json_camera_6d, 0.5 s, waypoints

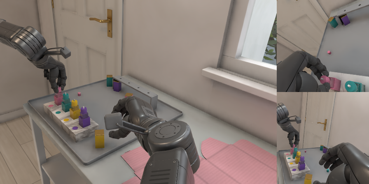R -55 75 551, -58 40 71, 13 -82 56, 36, tips 15 21 124, 21 72 125, 4 72 125, -12 73 122, -28 75 109. L -294 -13 839, -5 89 44, -16 43 -89, 11, tips 15 -35 124, 23 -60 125, 6 -61 124, -10 -40 60, -21 -40 54. Base. Camera 472, 5 -90 -44
{"right": {"position": [-0.055, 0.075, 0.551], "rotation": [-0.807, -0.410, -0.425, 0.125, -0.822, 0.556], "gripper": 0.036, "thumb": [0.015, 0.021, 0.124], "index": [0.021, 0.072, 0.125], "middle": [0.004, 0.072, 0.125], "ring": [-0.012, 0.073, 0.122], "little": [-0.028, 0.075, 0.109]}, "left": {"position": [-0.294, -0.013, 0.839], "rotation": [0.986, 0.116, -0.121, -0.160, 0.431, -0.888], "gripper": 0.011, "thumb": [0.015, -0.035, 0.124], "index": [0.023, -0.060, 0.125], "middle": [0.006, -0.061, 0.124], "ring": [-0.010, -0.040, 0.060], "little": [-0.021, -0.040, 0.054]}, "base": [0.000, 0.000, 0.000]}

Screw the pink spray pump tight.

{"right": {"position": [-0.056, 0.075, 0.551], "rotation": [-0.807, -0.410, -0.425, 0.125, -0.822, 0.556], "gripper": 0.037, "thumb": [0.015, 0.021, 0.125], "index": [0.021, 0.072, 0.126], "middle": [0.004, 0.072, 0.125], "ring": [-0.012, 0.073, 0.122], "little": [-0.027, 0.075, 0.109]}, "left": {"position": [-0.295, -0.013, 0.839], "rotation": [0.667, 0.358, -0.653, -0.743, 0.262, -0.616], "gripper": 0.000, "thumb": [0.016, -0.047, 0.120], "index": [0.022, -0.053, 0.122], "middle": [0.006, -0.054, 0.122], "ring": [-0.010, -0.041, 0.057], "little": [-0.021, -0.041, 0.051]}, "base": [0.000, 0.000, 0.000]}
